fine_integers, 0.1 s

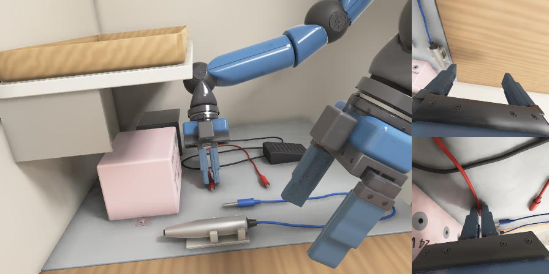R 634 3 18, -2 53 -85, -100 -3 0, 11. L 530 319 124, 53 0 -85, 0 100 0, 94. Camera 626 612 336, 1 -94 -35, -99 2 -10
63376,253,1772,-19432,18755,5525,1091,52975,31943,12409,57,25831,38,9400

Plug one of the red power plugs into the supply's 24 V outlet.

63252,259,1974,-19396,18561,5231,0,52996,31945,12395,59,25832,43,9400
